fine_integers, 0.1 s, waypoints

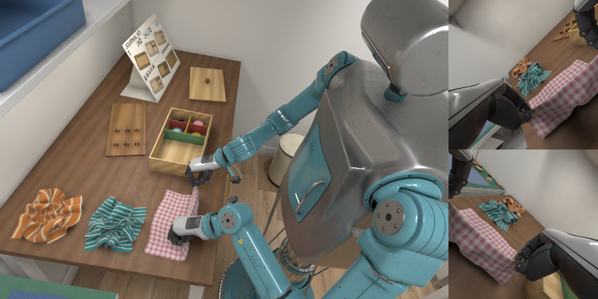R 414 -97 92, 10 0 -99, 99 -3 10, 0, tips 15 42 122, 22 54 125, 4 53 124. L 421 113 92, 10 -1 -99, -99 3 -10, 0, tips 16 -44 122, 21 -57 125, 4 -52 124. Base. Camera 377 501 853, -4 -72 -70, -99 -8 14
41418,-9741,9228,22040,21356,1105,0,1509,4210,12236,2211,5422,12468,368,5292,12388,42100,11252,9229,-21379,22039,-1179,0,1606,-4410,12218,2090,-5681,12538,400,-5198,12368,0,0,0

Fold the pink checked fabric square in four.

43562,-9805,9062,21480,20612,2320,0,1825,6058,11378,2000,3948,11804,446,4790,12157,44555,11126,9173,-20590,21542,-2449,0,1769,-6217,11392,1982,-3981,11820,454,-4759,12142,-2,0,0
